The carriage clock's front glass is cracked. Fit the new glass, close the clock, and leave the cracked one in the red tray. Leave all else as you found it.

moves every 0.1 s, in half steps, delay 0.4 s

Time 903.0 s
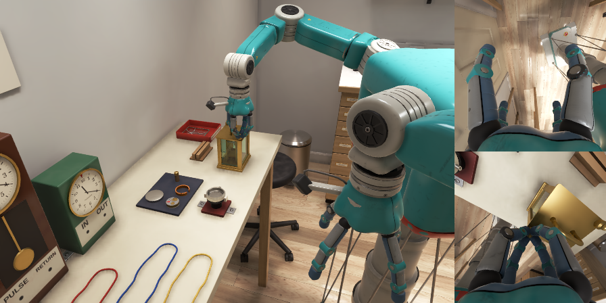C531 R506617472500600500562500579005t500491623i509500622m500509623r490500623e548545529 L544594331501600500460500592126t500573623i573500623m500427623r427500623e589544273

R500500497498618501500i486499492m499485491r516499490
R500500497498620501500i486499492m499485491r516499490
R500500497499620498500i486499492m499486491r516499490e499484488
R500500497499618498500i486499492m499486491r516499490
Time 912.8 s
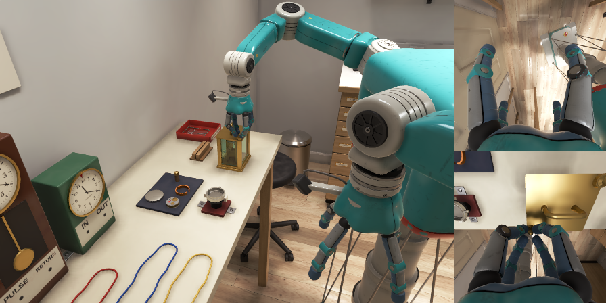C531 R506616471500600500585500552014t500486623i514500623m500514623r486500623e548543528 L544594331501600500460500592126t500573623i573500623m500427623r427500623e589544273

R502498499500380500500
R501498502500382500500
R501498502501382502500
R502498499501380502500e500508503
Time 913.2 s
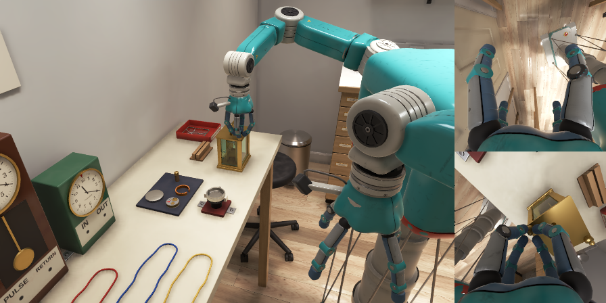C531 R506616471500600500513500599014t500486623i514500623m500514623r486500623e548546529 L544594331501600500460500592126t500573623i573500623m500427623r427500623e589544273

R502496499500380500500
R503496500500380500500
R501500502502382499500e500508503
R500502500500382500500
